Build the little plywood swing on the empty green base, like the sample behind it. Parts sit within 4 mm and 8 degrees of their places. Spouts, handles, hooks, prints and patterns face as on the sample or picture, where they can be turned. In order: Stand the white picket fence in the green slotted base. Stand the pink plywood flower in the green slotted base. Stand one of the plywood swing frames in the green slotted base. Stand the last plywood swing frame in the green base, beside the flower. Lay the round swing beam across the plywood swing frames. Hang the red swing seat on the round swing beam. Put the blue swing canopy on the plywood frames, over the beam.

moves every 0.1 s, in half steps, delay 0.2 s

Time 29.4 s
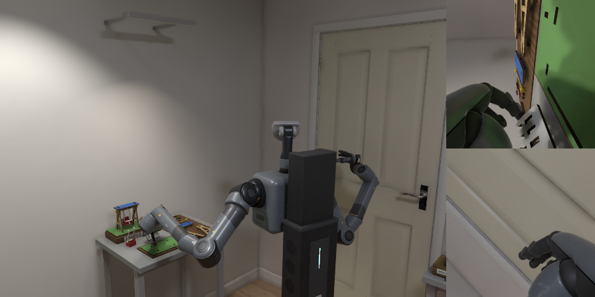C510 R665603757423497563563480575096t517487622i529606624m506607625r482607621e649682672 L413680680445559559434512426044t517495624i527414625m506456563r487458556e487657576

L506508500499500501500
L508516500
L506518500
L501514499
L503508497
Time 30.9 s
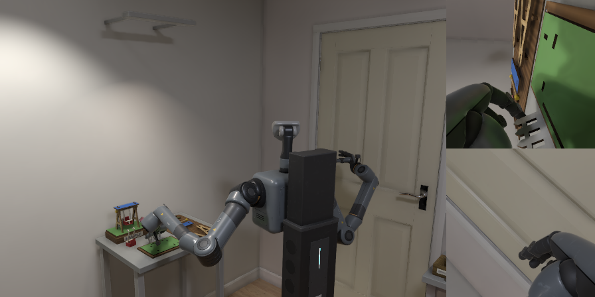C510 R665603757423497563563480575096t517487622i529606624m506607625r482607621e648682672 L417682676448566554435510425044t516495624i527414625m506456563r487458556e488653572

L508500491493500493500
L508500491494500494500
L507500493494500494500
L507502493494500494500
L507500493494500494500
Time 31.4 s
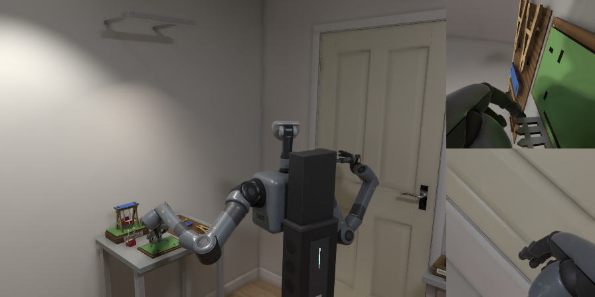C510 R665603757423497563563480575096t517487622i529606623m506607625r482607621e648682672 L420681674452572550436510424044t516495624i527414625m506456563r487458556e487651571

L500486500
L493474504499502499500
L496472493496502496500
L503476477493500493500
L507492476494500492500
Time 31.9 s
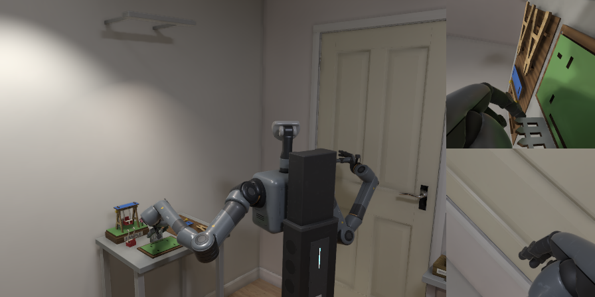C510 R664603757423497563563480575096t517487622i529606623m506607625r482607621e648682672 L420678673455575548435510424044t517495624i527414625m506456563r487458556e486649571

L504506484497500494500
L500510492
L500504497
hold
hold
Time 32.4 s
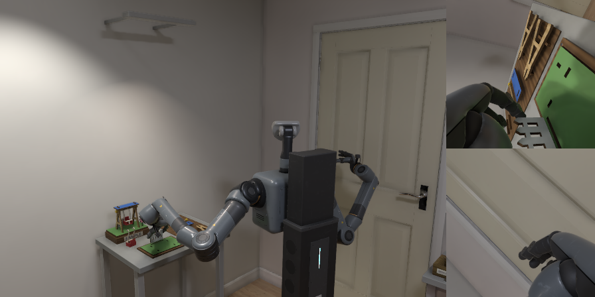C510 R664603757423497563563480575096t517487622i529606623m506607625r482607621e648682672 L421677669458579545436510424044t517495624i527414625m506456563r487458556e486647569

L497498503489500492500
L496498504480502483500
L494498506477502480500
L496498507479500482500e456460519
L497498506486498489500
hold
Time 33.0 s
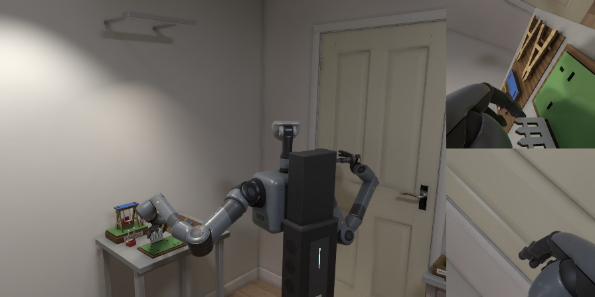C510 R664603757423497563563480575096t517487622i529606623m506607625r482607621e648682672 L420677669469589534436507423044t517495624i527414625m506456563r487458556e477640573

hold
L500502497
L499504499
L500506500
L500506500
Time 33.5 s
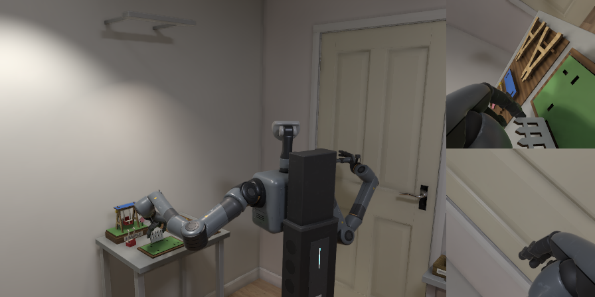C510 R665603757423497563563480575096t517487622i529606623m506607625r482607621e648682672 L420678669471591530437506423044t517495624i527414625m506456563r487458556e476639573

L500506500
L500506500
L499504501
L496502504
hold
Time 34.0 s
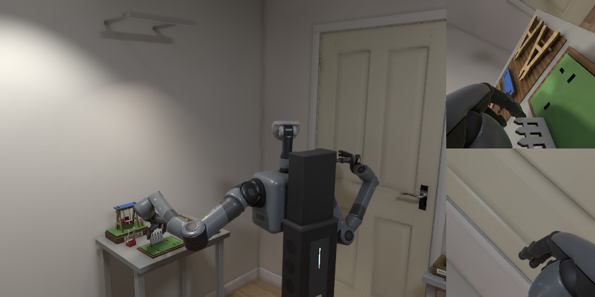C510 R665603757423497563563480575096t517487622i529606623m506607625r482607621e648682672 L420679669471591530437506423044t517495624i527414625m506456563r487458556e476639573

L499500504
L504500499509500508500
L507500493519500518500
L510500487521500521500
L510500490520500520500
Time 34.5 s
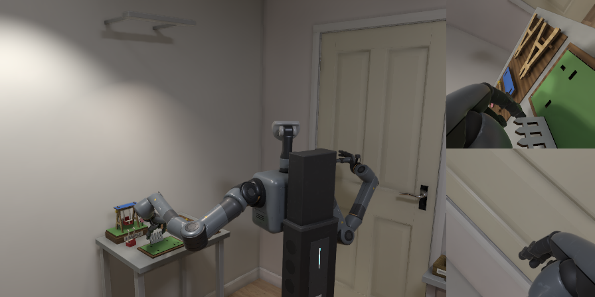C510 R664603757423497563563480575096t517487622i529606623m506607625r482607621e648682672 L420679670469589532437506423044t517495624i527414625m506456563r487458556e477640573

L508502491517500517500
L507504493514500514500
L504502496509500508500
L503502497
hold
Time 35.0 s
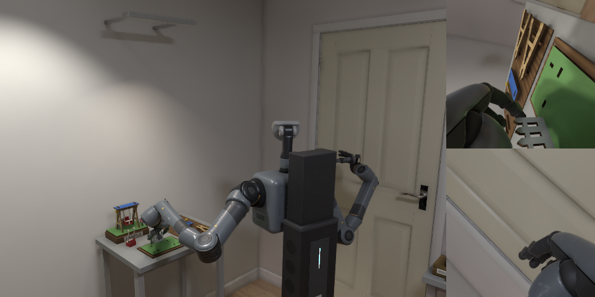C510 R665603757423497563563480575096t517487622i529606623m506607625r482607621e648682672 L422679668454575547436509424044t517495624i527414625m506456563r487458556e490649568

L500502500
hold
hold
Lt502479499i498520498m500499501r500500501
Lt503467496i497531495
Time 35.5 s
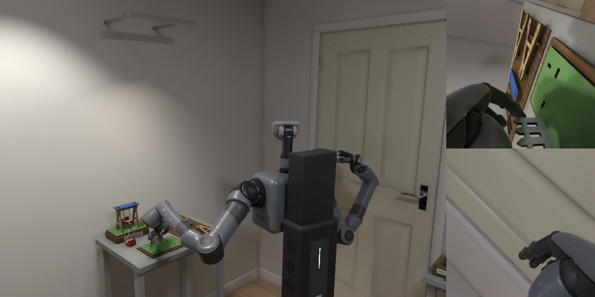C510 R665603757423497563563480575096t517487622i529606624m506607625r482607621e648682672 L422679668454575548435509424044t517495624i527414625m506456563r487458556e490649568

L499504501t504466496i497533494
L497508500t505465495i497534493r500499500
L499510499m500500499r500499499
L499512499
L499514499
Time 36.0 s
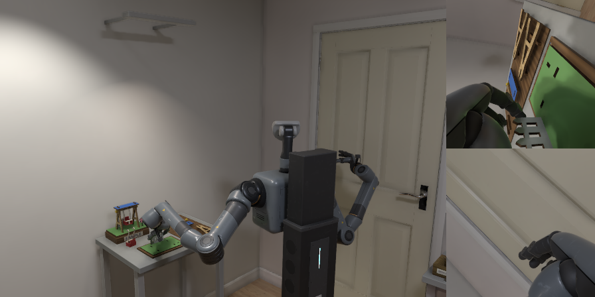C510 R665603757423497563563480575096t517487622i529606623m506607625r482607621e648682672 L422680668454575548435509424043t514494623i527414625m506455564r486457557e490649568

L497514497
L497516497
L497518497t508466495
hold
hold
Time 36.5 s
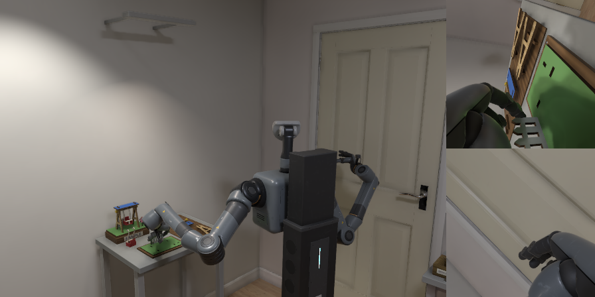C510 R665603757423497563563480575096t517487622i529606623m506607625r482607621e648682672 L422682668453574548436509424042t513494623i527414625m506455563r486457556e491650568

hold
L500506497t505482500i498518499e499492496
L501500496t499500500i500501500
L501500496t500501500i500499500
L501498499t500501500i500499500
L503484497t500502500i500499500
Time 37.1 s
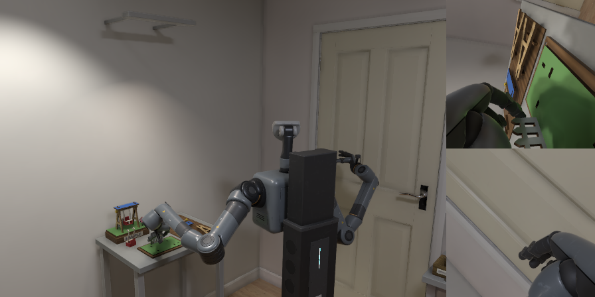C510 R665603757423497563563480575096t517487622i529606623m506607625r482607621e648682672 L422681667454575548436509424044t513495623i527413625m506455563r486457556e491649567

L507466493t500502500i500498500
L515446493t502506500i501494500m500501504r500502504
L518438496m500500506r500503506
L513458498t503503500m500500506r500502507
Lt502501500i500499500m500500506r500501506
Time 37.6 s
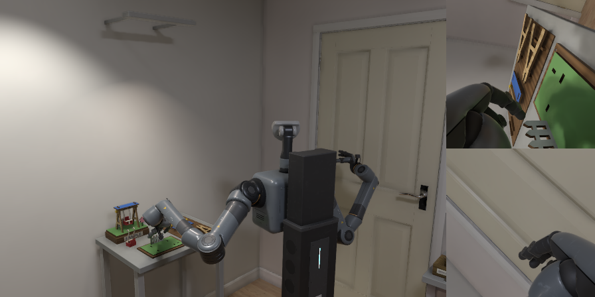C510 R664603757423497563563480575096t517487622i529606623m506607625r482607621e648682672 L424675666454575548435509424049t514498623i528409625m506455564r486457557e492647566

Lm500500505r500500504
Li500501500m500501504r500500503
hold
Lt500501500i500499500
Lt500505500i500494500m500500501
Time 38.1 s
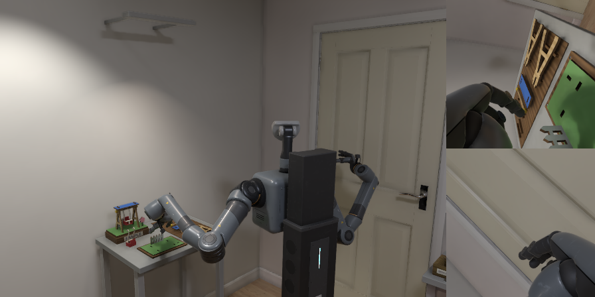C510 R665603757423497563563480575096t517487622i529606623m506607625r482607621e648682672 L426669666454575548435509424053t517501623i528406625m506456574r487460566e492646565

Lt500509499i501491499
Lt501510499i501491499
hold
Lt500504499
hold
hold
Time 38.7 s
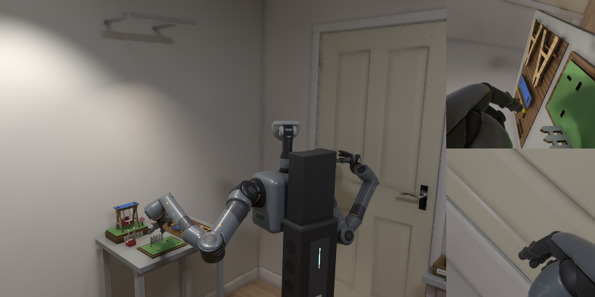C510 R665603757423497563563480575096t517487622i529606624m506607625r482607621e648682672 L426669666454575548435509424070t517512622i529395624m506456575r487460567e492646565

hold
L502502521500490494500t500497501i500502501
L503504545500480489500t500492502i499508501
L505504558500472486500t500489502i499511501e470478507
L505506561500468483500t500490501i499512500
